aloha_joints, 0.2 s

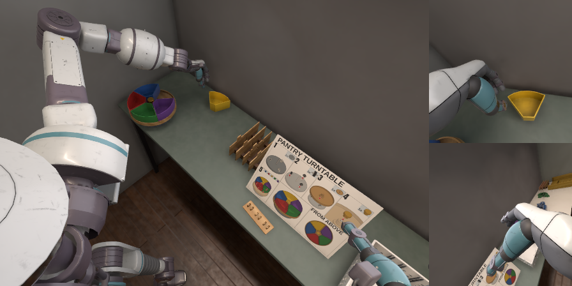R joints 73 38 -35 133 43 -93 113, 609 -46 586, 41 74 -54, 88 -48 1, 119, tips 21 -14 152, 30 130 154, 6 130 154. L joints 74 113 -98 99 51 -33 95, 329 894 156, 25 -7 -97, -30 -96 0, 26, tips 21 -35 153, 33 -81 155, 9 -81 154. Torso joints 560. Base. Camera 303 -108 1024, 4 57 -82, 100 -9 -1
[1.287, 1.974, -1.704, 1.729, 0.882, -0.583, 1.650, 0.22, 0.021, -0.035, 0.153, 0.033, -0.081, 0.155, 0.009, -0.081, 0.154, 1.271, 0.658, -0.604, 2.324, 0.750, -1.624, 1.971, 1.00, 0.021, -0.014, 0.152, 0.030, 0.130, 0.154, 0.006, 0.130, 0.154, 0.560, 0.000, 0.000, 0.000]

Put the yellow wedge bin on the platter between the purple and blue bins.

[1.310, 1.892, -1.780, 1.598, 0.904, -0.359, 1.671, 0.23, 0.022, -0.034, 0.154, 0.033, -0.082, 0.155, 0.009, -0.081, 0.154, 1.272, 0.658, -0.604, 2.324, 0.750, -1.624, 1.971, 1.00, 0.021, -0.014, 0.152, 0.030, 0.130, 0.154, 0.006, 0.130, 0.155, 0.560, 0.000, 0.000, 0.000]
